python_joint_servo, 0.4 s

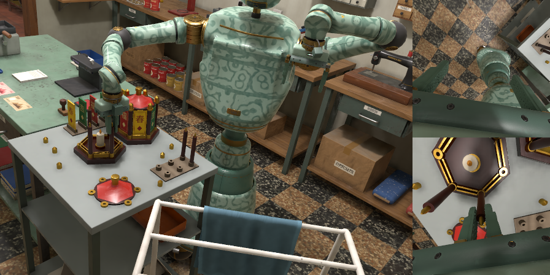R joints 81 55 -83 85 114 -101 1, 513 -364 137, 0 0 -100, -87 50 0, 14. L joints 147 54 -114 120 162 -114 99, 353 239 409, 1 0 -100, 0 -100 0, 110. Torso joints 368. Base. Camera 1612 238 852, -85 -20 -50, -30 95 13
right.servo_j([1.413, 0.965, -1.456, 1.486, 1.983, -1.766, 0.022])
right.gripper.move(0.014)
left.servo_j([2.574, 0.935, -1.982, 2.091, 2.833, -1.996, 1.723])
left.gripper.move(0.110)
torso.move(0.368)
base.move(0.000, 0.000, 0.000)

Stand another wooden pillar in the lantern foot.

right.servo_j([1.439, 0.974, -1.455, 1.502, 2.013, -1.802, 0.044])
right.gripper.move(0.029)
left.servo_j([2.574, 0.936, -1.982, 2.092, 2.833, -1.996, 1.723])
